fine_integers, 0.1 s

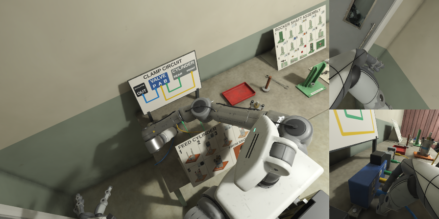R 617 33 858, 47 -25 -85, -16 -97 20, 0, tips 18 39 122, 19 62 123, 7 49 68, -11 47 60. L 390 496 1231, 89 -32 -32, -34 -94 1, 104, tips 9 10 133, 25 -112 135, 6 -113 135, -11 -113 131. Base. Camera 23 256 1990, 54 -20 -82, -57 -81 -17
61705,3262,85780,28104,-1490,7425,0,1784,3947,12218,1895,6176,12298,680,4883,6777,-1085,4708,6035,39004,49585,123091,23643,-4051,16951,10370,877,990,13309,2491,-11246,13485,646,-11257,13531,-1139,-11326,13128,0,0,0

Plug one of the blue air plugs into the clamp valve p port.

61864,3206,85795,28102,-1485,7453,0,2086,6150,11198,2343,4090,11059,680,4883,6790,-1083,4705,6043,39018,49570,123090,23656,-4062,16949,10370,877,987,13311,2493,-11249,13484,646,-11251,13532,-1141,-11325,13128,6,13,4
